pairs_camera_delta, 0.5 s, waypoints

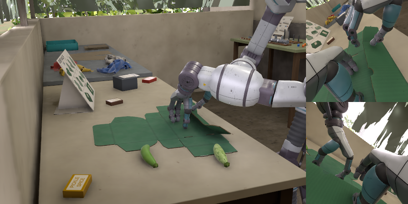R 162 6 1518, -63 77 11, -76 -57 -31, 39, tips 12 22 151, 30 79 153, 6 84 153. L 120 81 1434, 2 96 28, 42 25 -87, 63, tips 16 -17 153, 29 -101 155, 6 -100 154. Base. Camera 1285, -3 -96 -28

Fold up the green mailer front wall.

R: position x=+54 y=-21 z=+5 rotation rx=-1.1 ry=-0.8 rz=+2.7 grip=-6 thumb thumb_x=+9 thumb_y=+6 thumb_z=+3 index index_x=+0 index_y=+6 index_z=+2 middle middle_x=+0 middle_y=+1 middle_z=+2 | L: position x=+0 y=+19 z=+5 rotation rx=+0.8 ry=+0.3 rz=-0.2 grip=-14 thumb thumb_x=+8 thumb_y=-4 thumb_z=+1 index index_x=+2 index_y=+0 index_z=+0 middle middle_x=+0 middle_y=+0 middle_z=+0 | base forward=+1 left=+0 turn_left=+0.0
